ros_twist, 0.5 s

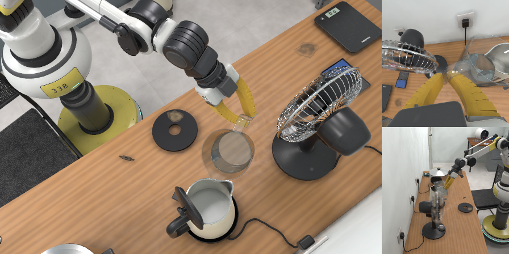R 752 366 322, 49 30 -82, 25 -95 -20, 8. Camera 988 101 1036, -38 17 -91, 56 83 -8

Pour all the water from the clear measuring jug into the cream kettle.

twist: {linear: {x: 0.017, y: -0.038, z: 0.023}, angular: {x: 0.49, y: 0.29, z: 0.04}}
gripper: {position: 0.003}
